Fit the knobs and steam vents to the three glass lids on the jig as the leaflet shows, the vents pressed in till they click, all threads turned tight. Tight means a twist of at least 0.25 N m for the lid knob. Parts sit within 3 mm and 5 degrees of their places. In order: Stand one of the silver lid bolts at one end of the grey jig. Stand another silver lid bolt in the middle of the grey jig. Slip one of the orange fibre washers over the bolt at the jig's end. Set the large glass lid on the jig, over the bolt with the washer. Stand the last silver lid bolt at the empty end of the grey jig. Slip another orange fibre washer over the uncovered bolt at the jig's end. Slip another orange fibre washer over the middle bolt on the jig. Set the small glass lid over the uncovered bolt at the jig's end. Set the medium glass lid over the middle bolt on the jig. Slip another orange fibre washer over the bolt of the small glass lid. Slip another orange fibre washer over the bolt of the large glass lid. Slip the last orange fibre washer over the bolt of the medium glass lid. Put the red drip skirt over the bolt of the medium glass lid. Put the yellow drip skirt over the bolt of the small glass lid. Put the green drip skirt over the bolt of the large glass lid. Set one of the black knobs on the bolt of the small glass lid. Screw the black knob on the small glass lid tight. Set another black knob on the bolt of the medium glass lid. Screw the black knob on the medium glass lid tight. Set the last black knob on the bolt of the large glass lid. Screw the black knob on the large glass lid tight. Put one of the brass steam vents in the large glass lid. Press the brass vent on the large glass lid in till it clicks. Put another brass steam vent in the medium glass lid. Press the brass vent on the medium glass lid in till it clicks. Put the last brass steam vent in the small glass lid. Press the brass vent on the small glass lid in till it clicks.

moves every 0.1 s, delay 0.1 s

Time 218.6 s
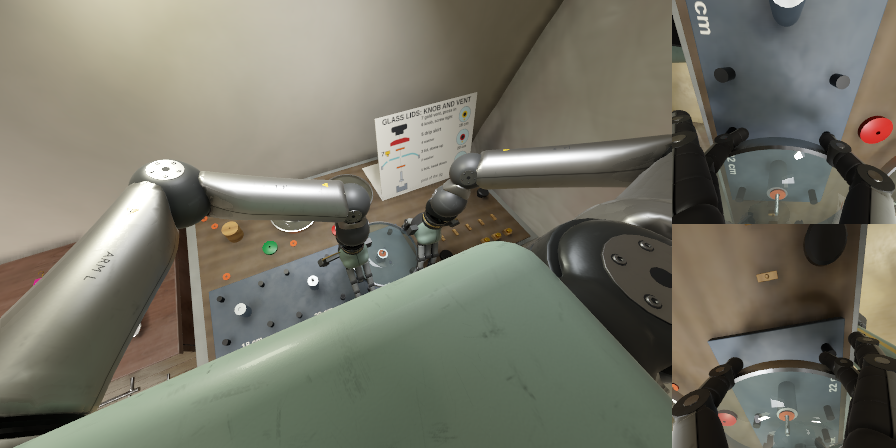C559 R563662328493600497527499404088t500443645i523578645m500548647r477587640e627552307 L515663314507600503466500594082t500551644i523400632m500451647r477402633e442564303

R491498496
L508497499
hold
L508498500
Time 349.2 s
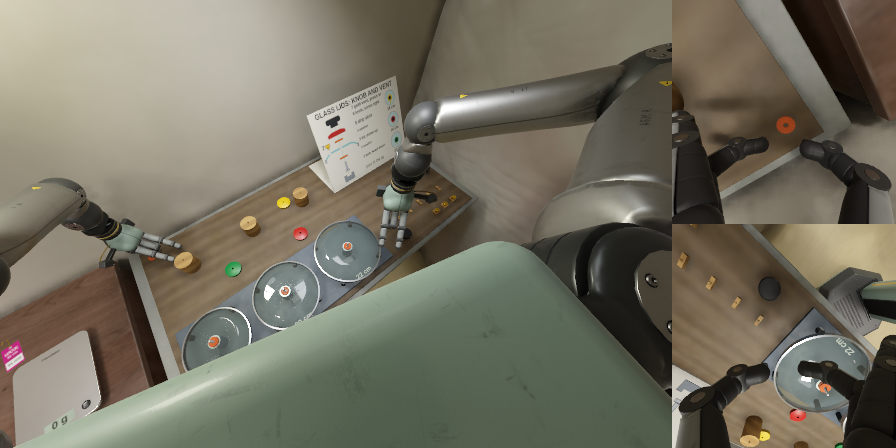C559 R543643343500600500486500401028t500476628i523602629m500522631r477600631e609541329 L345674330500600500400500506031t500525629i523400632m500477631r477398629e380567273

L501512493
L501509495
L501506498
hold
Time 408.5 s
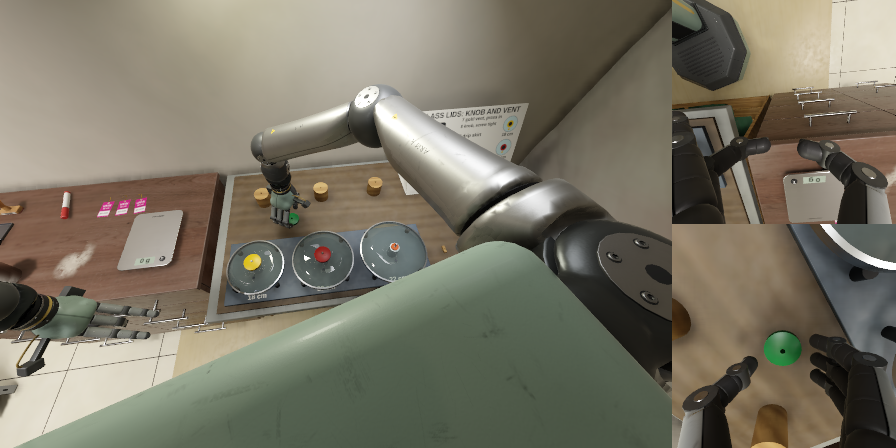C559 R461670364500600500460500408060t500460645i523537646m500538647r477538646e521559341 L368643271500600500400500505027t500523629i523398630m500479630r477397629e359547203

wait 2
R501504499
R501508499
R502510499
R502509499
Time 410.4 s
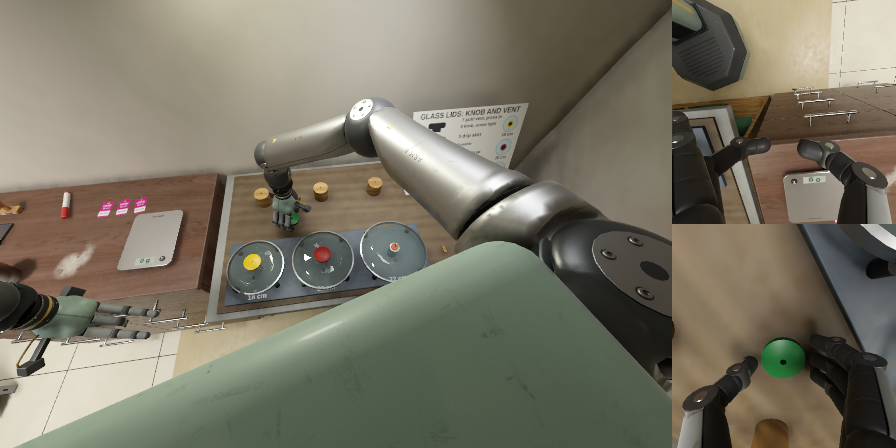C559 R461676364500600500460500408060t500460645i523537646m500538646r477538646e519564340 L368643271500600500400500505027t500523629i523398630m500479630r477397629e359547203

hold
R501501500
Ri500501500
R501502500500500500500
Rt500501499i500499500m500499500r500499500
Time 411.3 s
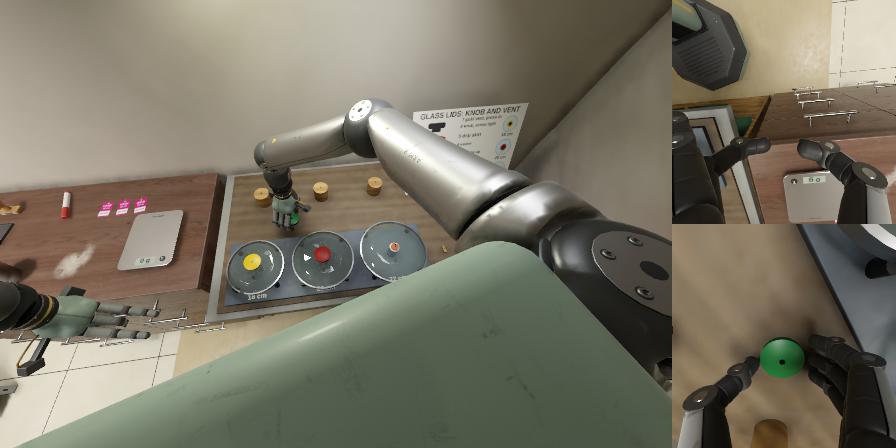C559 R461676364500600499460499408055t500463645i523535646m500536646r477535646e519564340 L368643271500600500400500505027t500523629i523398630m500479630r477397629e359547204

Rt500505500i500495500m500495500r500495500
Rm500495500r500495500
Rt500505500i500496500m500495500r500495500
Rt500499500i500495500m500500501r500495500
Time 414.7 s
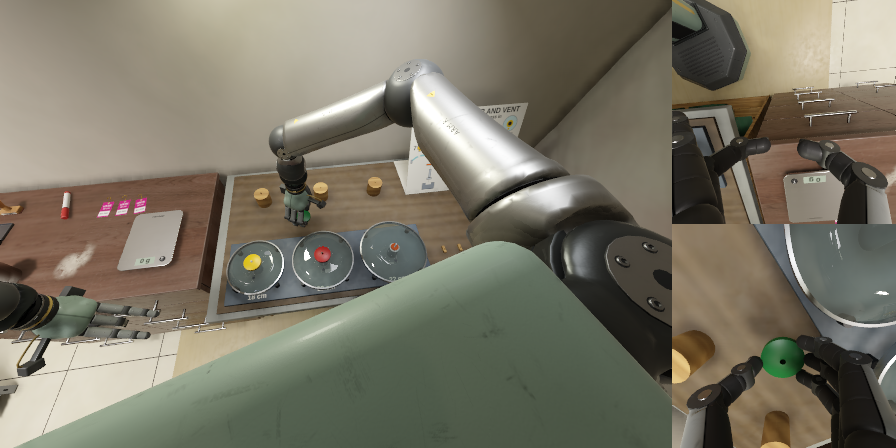C559 R476661358500600500460500408047t500466645i523523646m500530647r477520646e536553347 L368643271500600500400500505027t500523629i523398630m500479630r477397629e359547203

R545479481
R548486480
R551492480
R552497479
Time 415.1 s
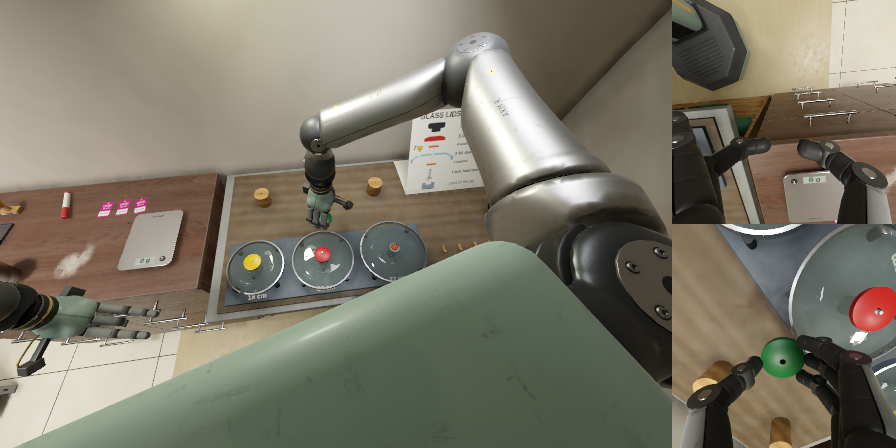C559 R495653350500600500460500408047t500466645i523523646m500530647r477520646e557545349 L368643271500600500400500505027t500523629i523398630m500479630r477397629e359547203

R551499479e547493493
R550499479
R548498481
R546497482
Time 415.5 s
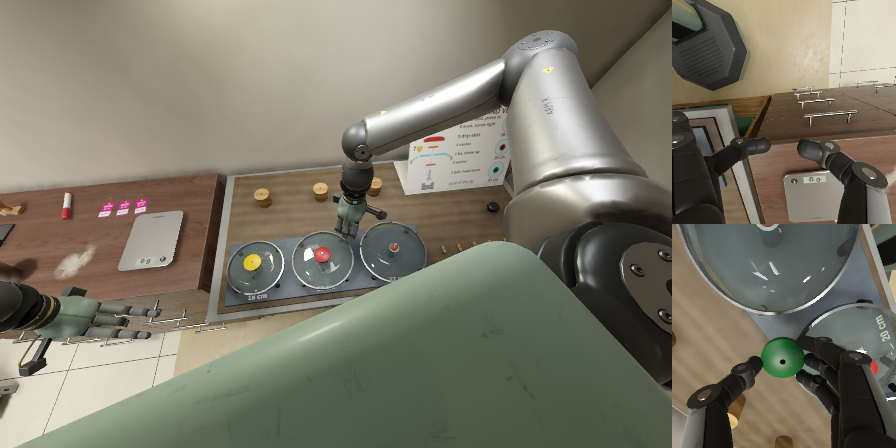C559 R517652341500600500460499408047t500466645i523523646m500530647r477520646e578544345 L368644271500600500400500505027t500523629i523398630m500479630r477397629e359547204

R543495482
R542495482
R542496483
R539498485
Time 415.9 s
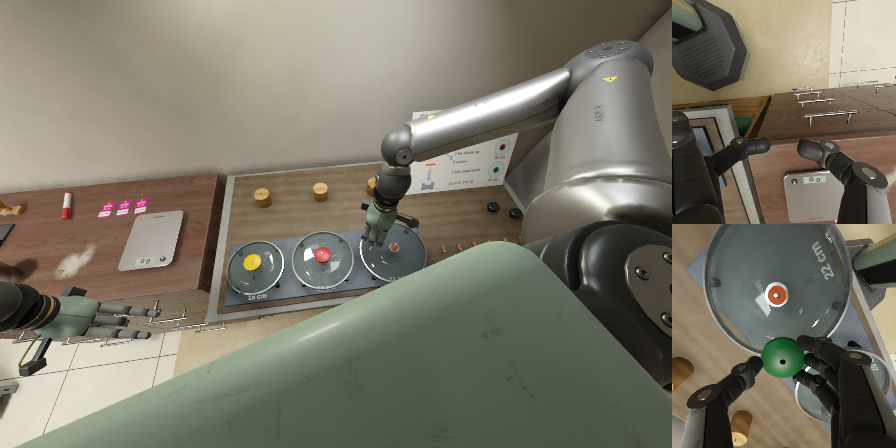C559 R535650333500600499460499408047t500466645i523523646m500530647r477520646e598543337 L368644271500600500400500505027t500523629i523398630m500479630r477397629e359547204

R524503490
R509508496
R501507500e500506500
Re502507499
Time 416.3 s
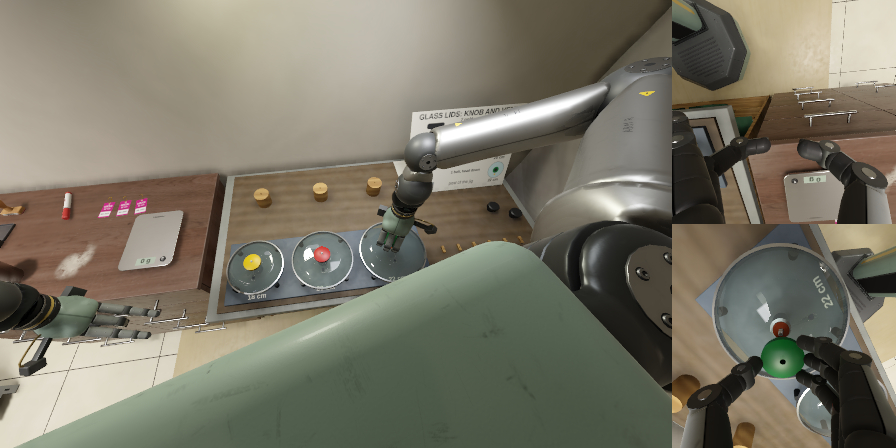C558 R544651330500600499460499408047t500466645i523523646m500530647r477520646e609545330 L368644272500600500400500505027t500523629i523398630m500479630r477397629e358546204

R500501499
hold
hold
hold
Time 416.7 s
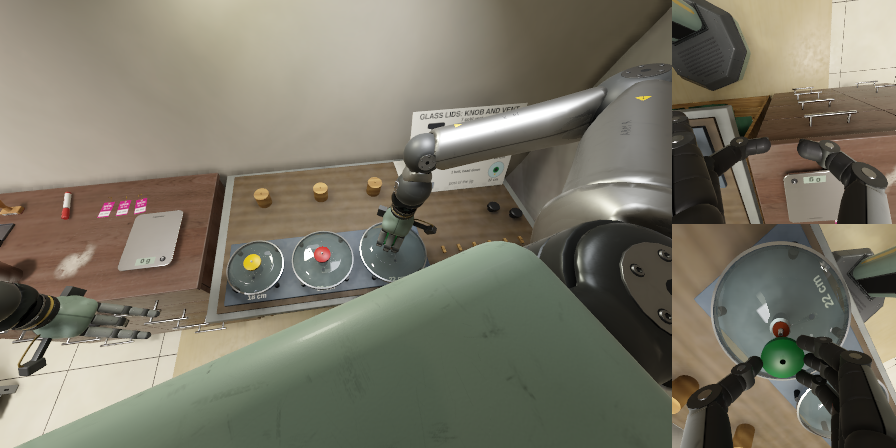C559 R544651330500600499460499408047t500466645i523523646m500530647r477520646e609547329 L368643271500600500400500505027t500523629i523398630m500479630r477397629e358547204

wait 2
R503502498
R506503497
R509503496
R510503496
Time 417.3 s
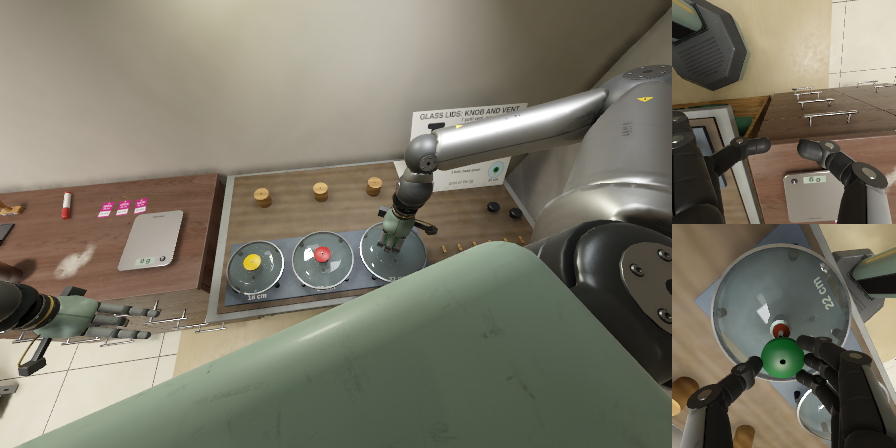C559 R545652330500600499460499408047t500466645i523523646m500530647r477520646e610547328 L368644271500600500400500505027t500523629i523398630m500479630r477397629e359547204

R510504495
R510504495500500501500
R508504496
R505504498
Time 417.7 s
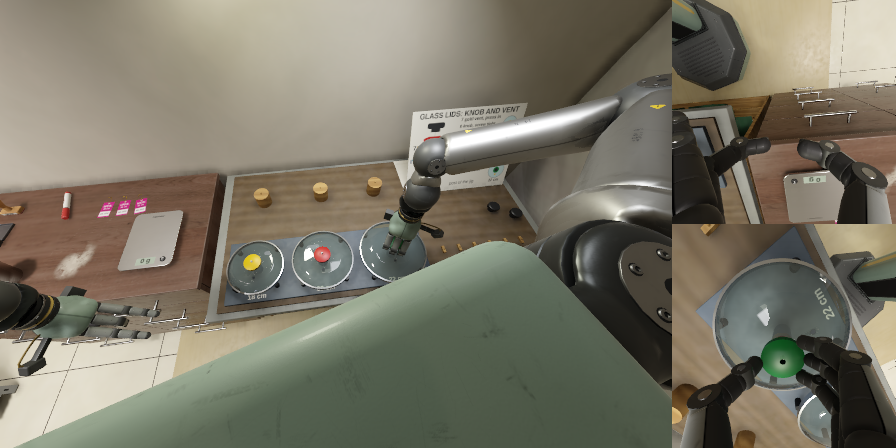C559 R549653328499600499460499408047t500466645i523523646m500530647r477520646e615548324 L368643271500600500400500505027t500523629i523398630m500479630r477397629e359547204

R501504499
R499504500
R499504500
R500504500
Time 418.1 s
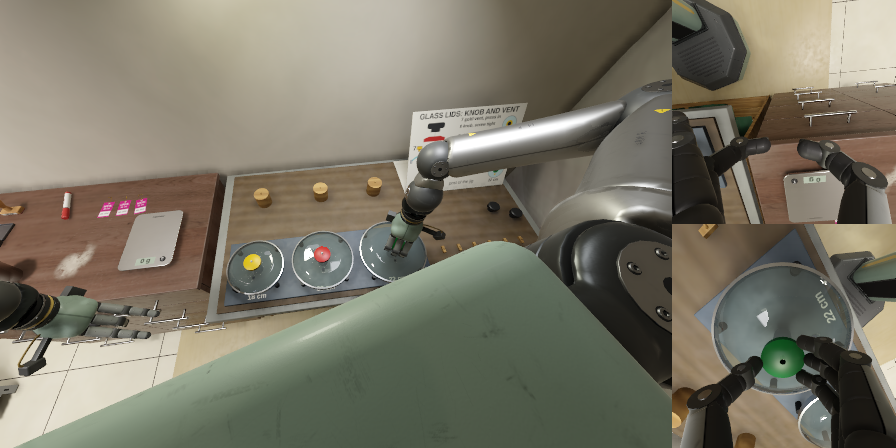C559 R549654328499600499460499408047t500466645i523523646m500530647r477520646e615549324 L368643271500600500400500505027t500523629i523398630m500479630r477397629e359547204

R501504499e501504499
R501503499e502506498
hold
hold
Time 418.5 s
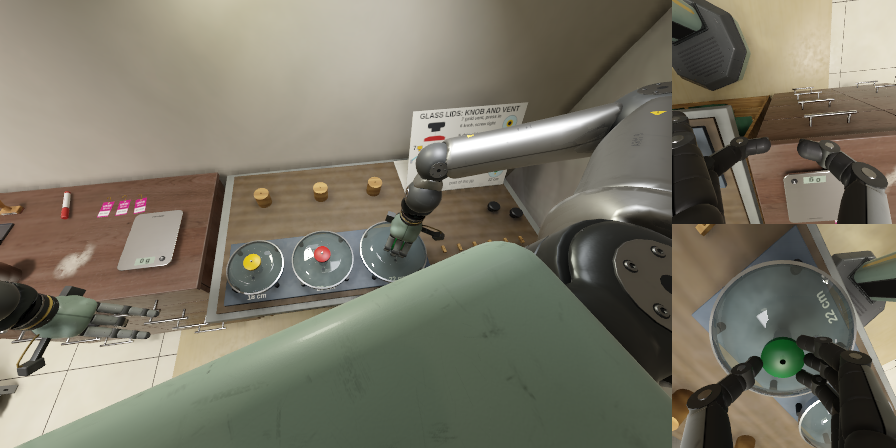C559 R549655328499600499460499408047t500466645i523523646m500530647r477520646e615550324 L368643271500600500400500505027t500523629i523398630m500479630r477397629e359546204

hold
hold
hold
R501504499
R501507499
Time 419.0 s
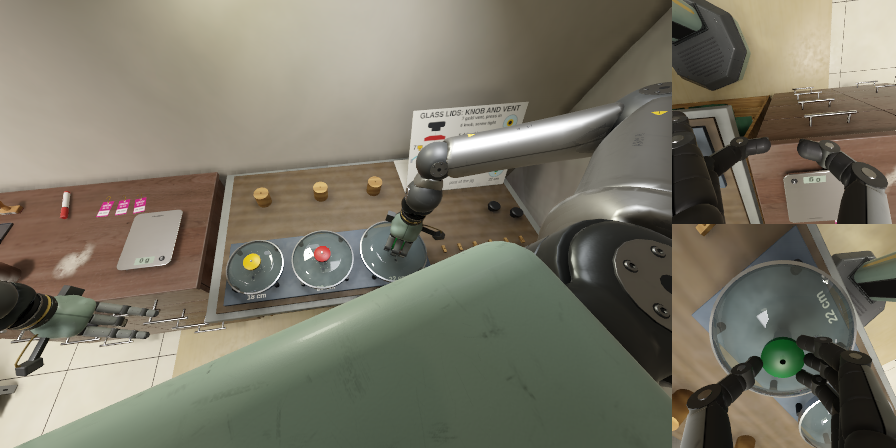C559 R549655328499600499460499408047t500466645i523523646m500530647r477520646e615550324 L368642271500600500400500505027t500523629i523398630m500479630r477397629e359546204

R500508499
R500507499
R501505499501500500500
hold
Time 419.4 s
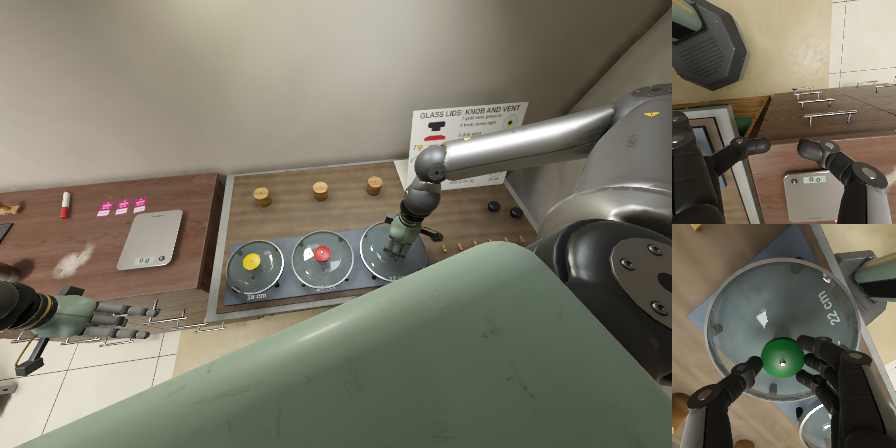C559 R549658328499600499460499408047t500466645i523523646m500530647r477520646e615551324 L368642271500600500400500505027t500523629i523398630m500479630r477397629e359546204

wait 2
Rt500503500i500498500m500498500r500498500
Rt500501500i500499500m500499500r500499500
Rt500499500i500501500m500501500r500501500
hold
Rt500499500i500501500m500501500r500501500
Rt500499500i500502500m500502500r500502500
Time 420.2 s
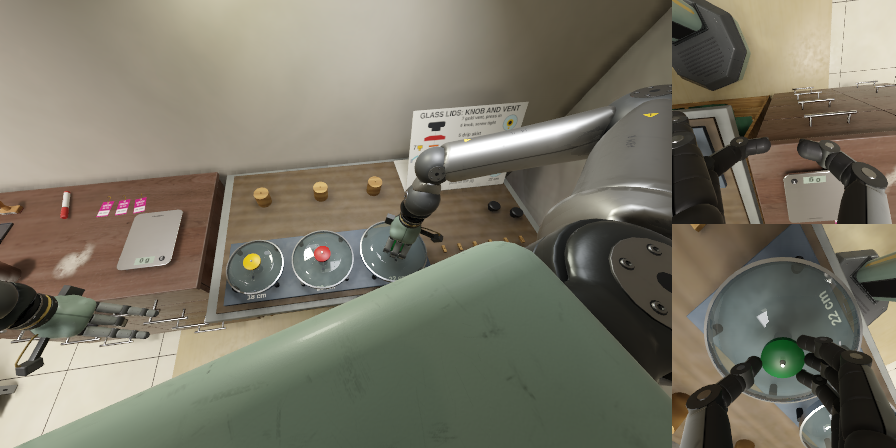C559 R550658328499600500460499408049t500465645i523524646m500531647r477521646e615551324 L368643271500600500400500505027t500523629i523398630m500479630r477397629e359546204

Rt500497500i500504500m500503500r500504500
Rt500492500i500509500m500507500r500510500
Ri500512500r500513500
Rt500495500m500504500r500512500
Rt500499500m500501500
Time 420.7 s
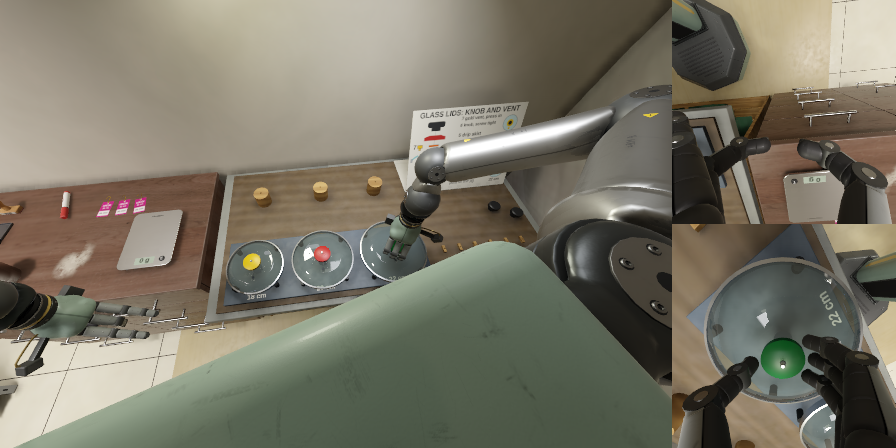C559 R550658328499600500460499408059t500460645i523531646m500537647r477529647e615551324 L368642271500600500400500505027t500523629i523398630m500479630r477397629e359546204

Rt500502500
Rr500502500
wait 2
Rt500501500 Lt500502502i500501500m500498502r500501501
Lt500510509i500507505m500487511r500508506
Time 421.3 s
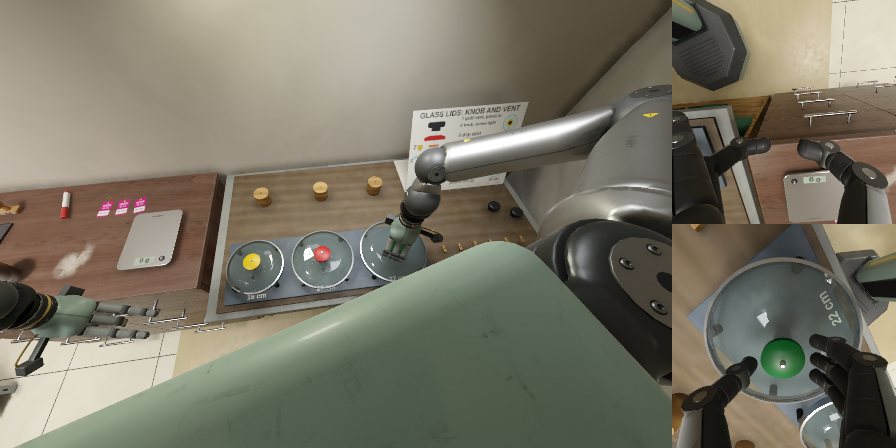C559 R550658328499600500460499408060t500460645i523537646m500538647r477537647e615551324 L368642271500600500400500505027t500523629i523398630m500479630r477397629e359546204

Lt500531518i500512509m500468517r500517512
Lt500542516i500518512m500459515r500521514
Lt500543508i500519510m500463507r500521512
Li500513506r500515508
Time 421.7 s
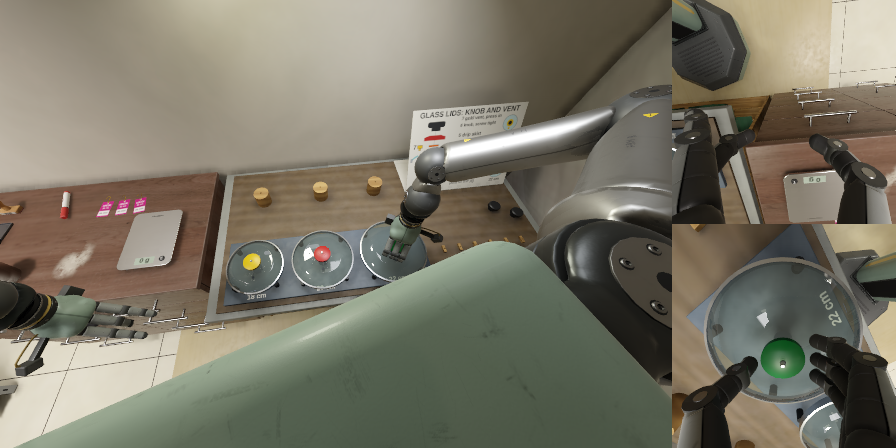C559 R550658328499600500460499408060t500460645i523537646m500538647r477537647e615551324 L368642271500600500400500505076t500545645i523413641m500452647r477411639e359546204

Li500506501m500491499
Li500504501m500494499
Lt500503499i500497497
R500497500t500503500i500498500m500497500r500498500 Lt500498499i500500497m500502499r500505500
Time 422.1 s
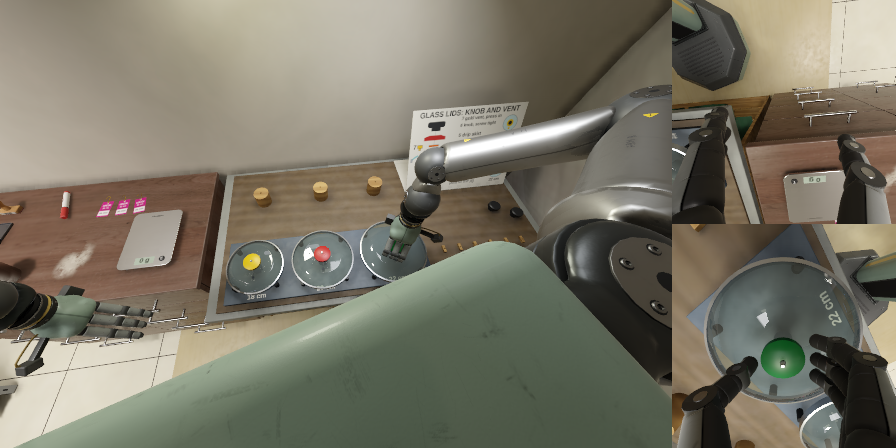C559 R550658328499600500460499408060t500460645i523537646m500538647r477537647e615551324 L368642271500600500400500505126t500573646i523429649m500430648r477425646e359546204

R500492499m500498500 Lt500496500i500502498r500506500
R505488501t500501500i500499500m500499500r500499500
R515485504500498500500t500501500m500499500r500499500 Lt500496500i500503500m500504500r500504500
R527487508500495500500t500505500i500498500m500497500r500497500 Lt500497500i500504500m500504500r500504500
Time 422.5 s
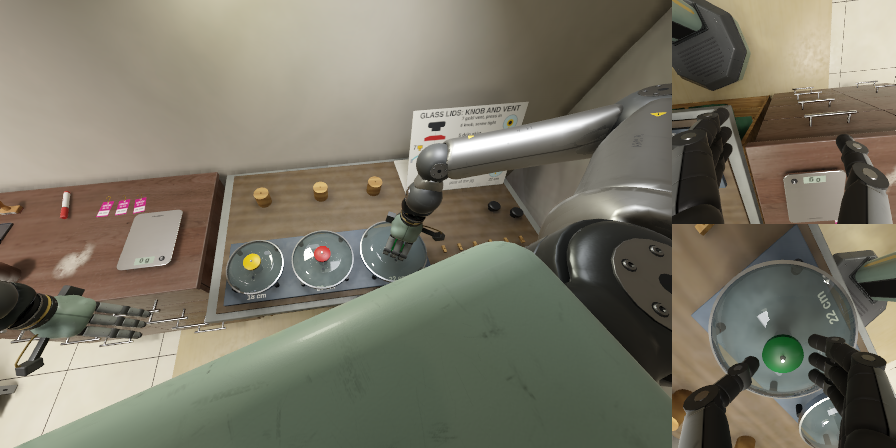C559 R550655328499600500460499408057t500462645i523536646m500536647r477536647e616550323 L368643271500600500400500505121t500570645i523431647m500432647r477431647e359546204

R541494511500493499500t500501500i500499500m500499500r500499500 Lt500497500m500505500r500504500
R548499513500493499500t500505500i500497500m500498500r500497500 Lt500497500i500503500m500504500r500504500
R551500515500492500500t500499500i500500501m500501500r500501500 Li500503500m500504500r500504500
R551499515500492500500i500501500m500501500 Lt500497500i500503500m500504500r500504500
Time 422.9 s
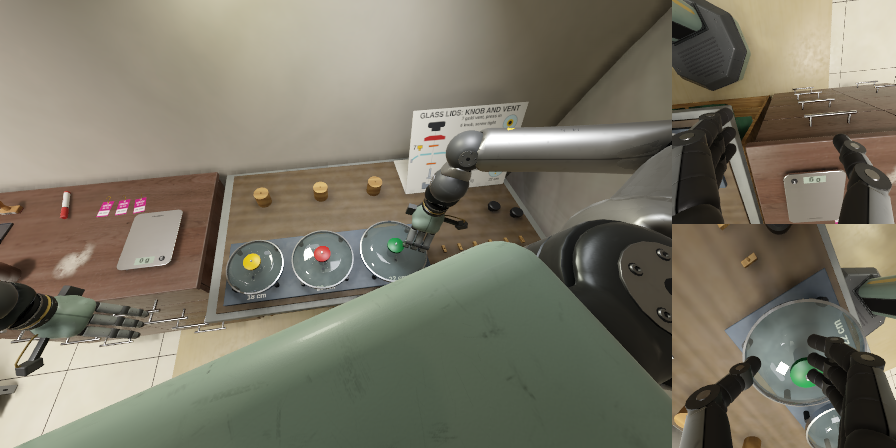C559 R566651333500600499468499405053t500464645i523535646m500535647r477534647e628550308 L368642271500600500400500505112t500567646i523435647m500437647r477436647e359546204

R550499515501492499500i500501500m500501500r500501500 Li500503500m500504500r500504500
R548500515501491499500 Lt500497499i500503499m500504499r500504499
R550501514500491499500 Lt500497500i500503500m500504500r500504500
R549500514500491500500 Lt500497500i500503500m500505500r500504500
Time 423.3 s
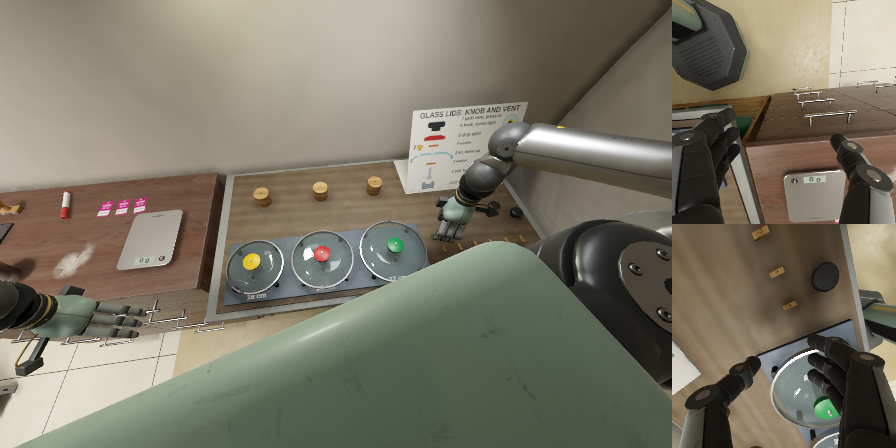C559 R588650340499600500481500402054t500464645i523535647m500535647r477535647e636551292 L368642272500600500400500505105t500564646i523439647m500442647r477441647e358546204

R549500514501490500500e505504481 Lt500496500i500504500m500505500r500505500
R549500514501490499500e504504486 Lm500505500r500505500
R549501515500490499500e501501495 Lt500496500i500504500m500505500r500505500
R550501515500490499500e501499497 Lt500496500i500504500m500505500r500505500
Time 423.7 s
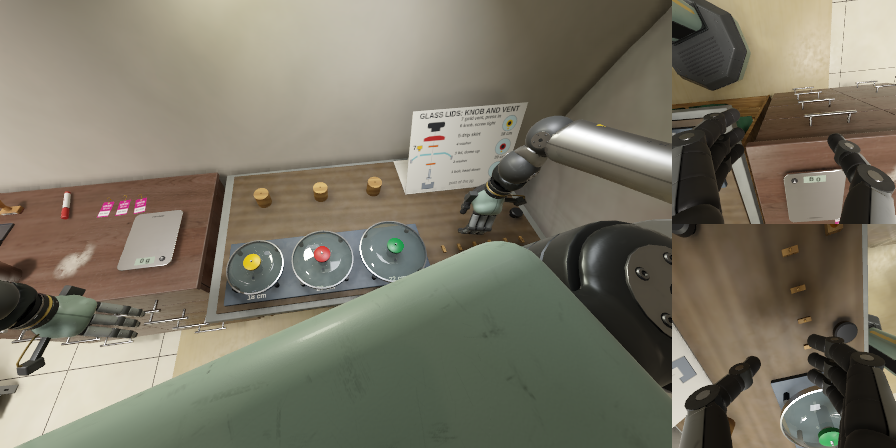C558 R609650346499600500495500400054t500464645i523535647m500535647r477535647e638553284 L368643272500600500400500505095t500560645i523443647m500447647r477446647e358546204

R548501515501490499500e500498501 Lt500496500i500504500m500505500r500505500
R548502514500490499500e498499506 Lt500496500i500504500m500505500r500505500
R546503514501491500500 Lt500496500i500504500m500505500r500505500
R544507513501493500500 Lt500495500i500504500m500505500r500505500
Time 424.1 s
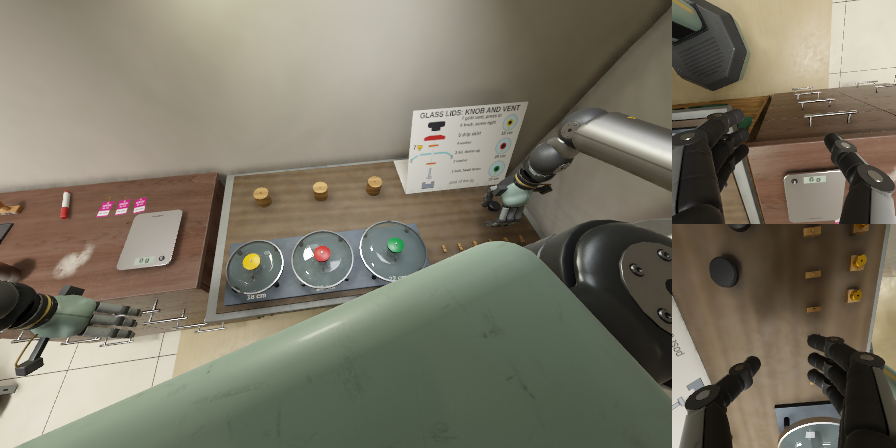C559 R631650352500600499510499400054t500464645i523535647m500535647r477535647e638552285 L368642272500600500400500505086t500556645i523447647m500452647r477451647e358546204

R542509512500494499500 Lt500495500i500504500m500505500r500505500
R540510512500495499500 Lt500495500i500504500m500505500r500505500
R540511512501496499500 Lt500495500i500504500m500505500r500505500
R540511511501496499500 Lt500495500i500505500m500505500r500505500
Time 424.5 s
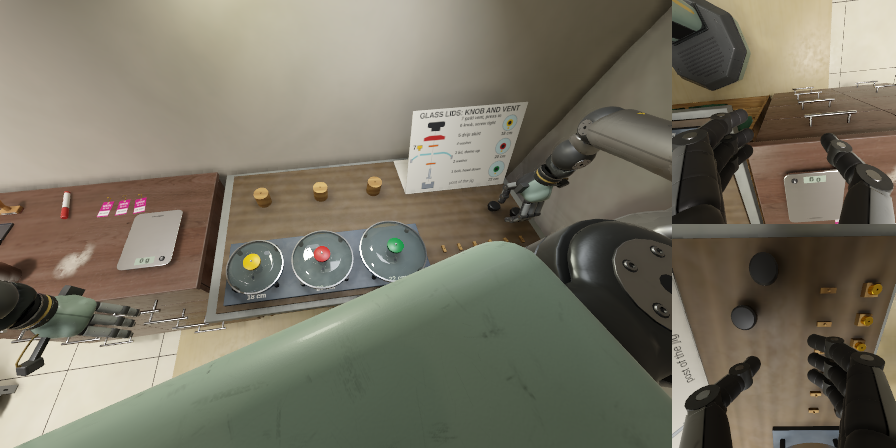C559 R649654358499600499519500402054t500463645i523535647m500535647r477535647e635551293 L368643272500600500400500505076t500552645i523451647m500458647r477457647e358546204

R541511511500496499500 Lt500495500i500505500m500505500r500505500
R538512511500496499500 Lt500496500i500505500m500505500r500505500
R535513510501496499500 Lt500496500i500505500m500505500r500505500
R526512507501497499500 Lt500496500i500505500m500505500r500505500
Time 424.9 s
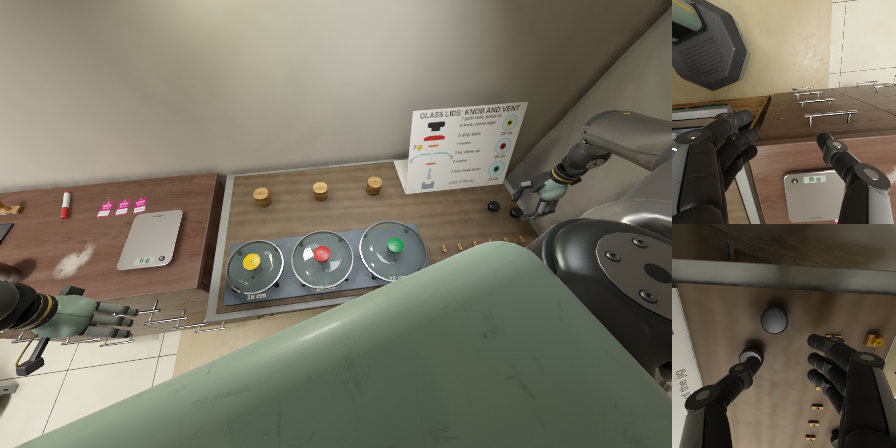C559 R666659363499600499525500403054t500463645i523535647m500535647r477535647e627554308 L368643271500600500400500505066t500547645i523457647m500463647r477462647e358546204

R512511503 Lt500496500i500505500m500505500r500505500
R503508500 Lt500496500i500505500m500505500r500505500
R501504499 Lt500496500i500505500m500505500r500505500
Lt500495500i500505500m500505500r500505500
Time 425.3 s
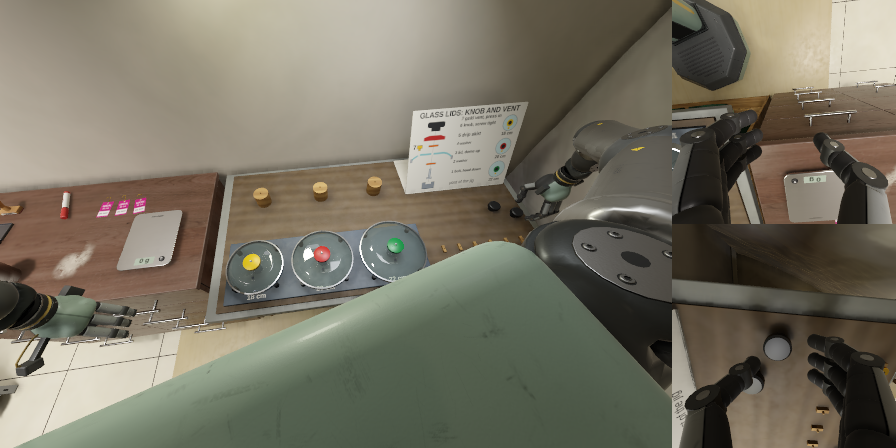C559 R673663365500600500528500404054t500463645i523535647m500535647r477535647e621560315 L368643271500600500400500505057t500543645i523462647m500469647r477467647e358546203

R500501500500500500500 Lt500495500i500505500m500505500r500505500
Lt500495500i500505500m500505500r500505500
R500500499 Lt500495500i500505500m500505500r500505500
Lt500495500i500505500m500505500r500505500
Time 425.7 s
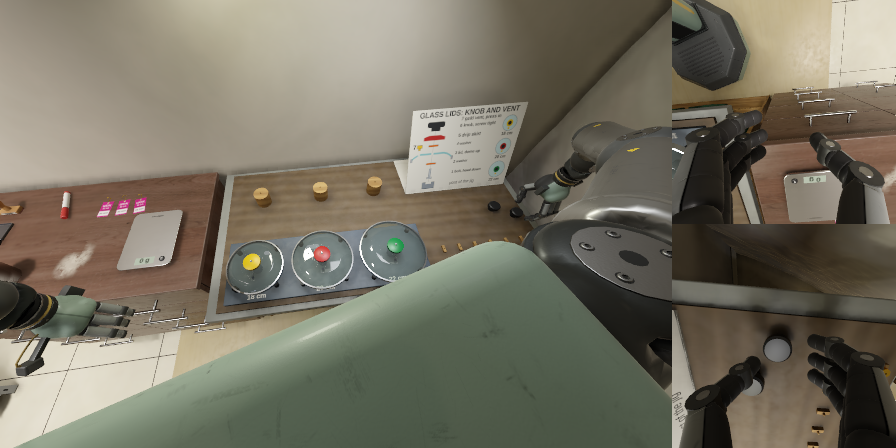C559 R673664365500600500528500404054t500463645i523535647m500535647r477535647e621561315 L368643271500600500400500505047t500539645i523467647m500474647r477473647e358546204

Lt500495500i500506500m500505500r500505500
Lt500494500i500506500m500505500r500505500
Lt500494500i500506500m500505500r500505500
Lt500494500i500506500m500505500r500505500
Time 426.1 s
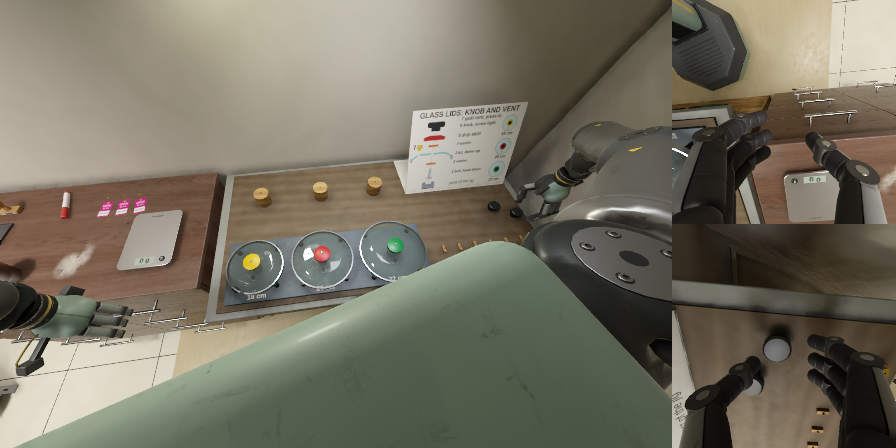C559 R673664365500600500528500404054t500463645i523535647m500535647r477535647e621561315 L368643271500600500400500505036t500534645i523474647m500480647r477479647e358546204

R499500499 L499501499t500494500i500506500m500505500r500505500
Lt500494500i500506500m500505500r500505500
Lt500494500i500506500m500505500r500505500
Lt500494500i500506500m500505500r500505500
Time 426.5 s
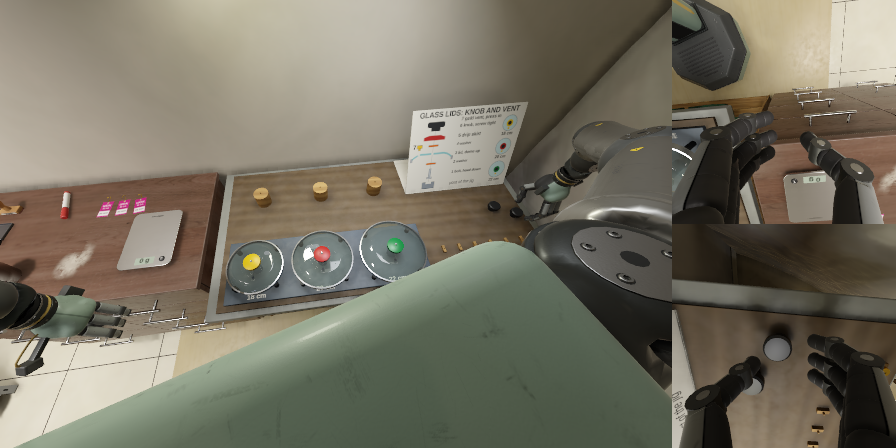C559 R673663365500600500528500404054t500463645i523535647m500535647r477535647e621561315 L368643271500600500400500505024t500527645i523480647m500485647r477484647e358546204

R500501499 Lt500494500i500506500m500505500r500505500
L500501498t500494500i500506500m500505500r500505500
Lt500494500i500506500m500505500r500505500
Lt500494500i500506500m500505500r500505500
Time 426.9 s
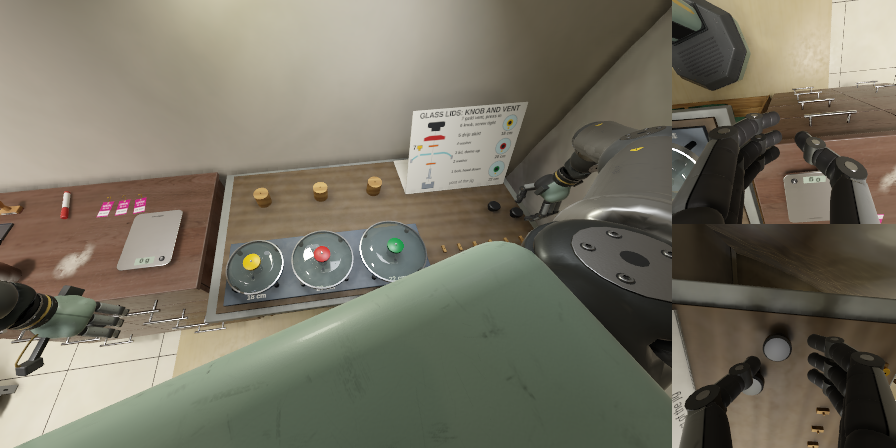C559 R673664365500600500528500404054t500463645i523535647m500535647r477535647e621561315 L368643271500600500400500505013t500521645i523487647m500491647r477489647e358546203

Lt500494500i500506500m500504500r500505500
Lt500494500i500506500
R500501499 Lt500494500
R499504500 Lt500494500
